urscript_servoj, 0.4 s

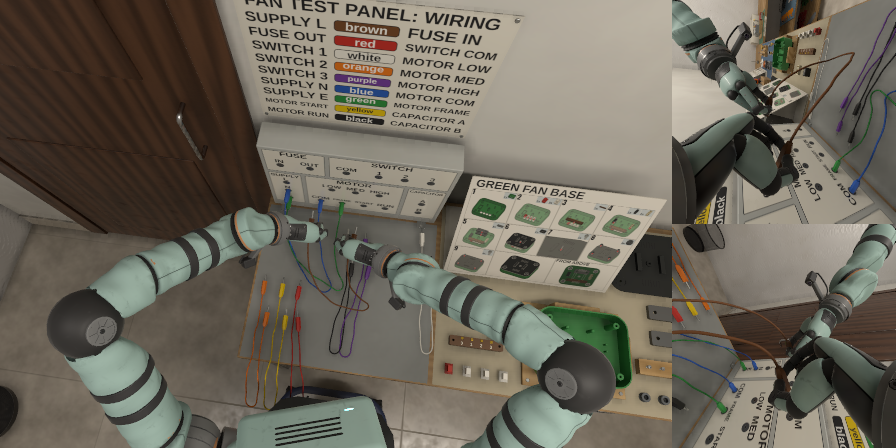R joints 151 53 -132 117 148 9 -59, 527 1 250, 58 17 -80, 5 97 24, 1, tips 15 29 91, 15 47 92, 5 38 52. L joints 157 56 -147 110 18 17 54, 551 92 248, 57 -4 -82, 6 100 -1, 1, tips 15 -30 90, 16 -47 91, 5 -38 53. Torso joints 176. Base. Camera 223 -11 1146, 35 5 -93, 14 -99 0
servoj([2.6307, 0.9267, -2.3094, 2.0361, 2.5881, 0.1560, -1.0332]) # right
rq_move(252) # right
set_thumb([0.015, 0.029, 0.091]) # right
set_index([0.015, 0.047, 0.092]) # right
set_middle([0.005, 0.038, 0.052]) # right
servoj([2.7411, 0.9847, -2.5583, 1.9179, 0.3082, 0.3039, 0.9372]) # left
rq_move(253) # left
set_thumb([0.015, -0.030, 0.090]) # left
set_index([0.016, -0.047, 0.091]) # left
set_middle([0.005, -0.038, 0.053]) # left
set_torso([0.176])
set_base([0.000, 0.000, 0.0000])

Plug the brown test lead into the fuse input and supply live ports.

servoj([2.5269, 0.6947, -2.1777, 1.7950, 2.5076, 0.1814, -0.8276]) # right
rq_move(255) # right
set_thumb([0.018, 0.049, 0.078]) # right
set_index([0.020, 0.028, 0.078]) # right
servoj([2.6966, 1.2568, -2.5689, 1.8397, -0.2244, 0.5404, 1.1402]) # left
rq_move(255) # left
set_thumb([0.017, -0.048, 0.078]) # left
set_index([0.019, -0.030, 0.079]) # left
set_base([0.000, 0.000, -0.0002])
